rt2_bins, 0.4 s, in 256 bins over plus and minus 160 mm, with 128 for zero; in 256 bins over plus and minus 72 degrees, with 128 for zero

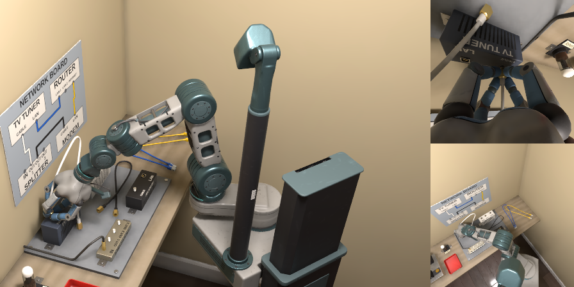R 303 576 116, 25 53 -81, -39 82 42, 13, tips 0 -16 156, 16 0 157, 0 16 157, -15 0 156. Base. Camera -910 912 1312, 64 -47 -61, -55 -83 7

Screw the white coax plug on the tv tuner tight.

0 127 130 128 128 128 58 255 128 128 128 128 128 128 128 128 128 128 128 128 128 128 128
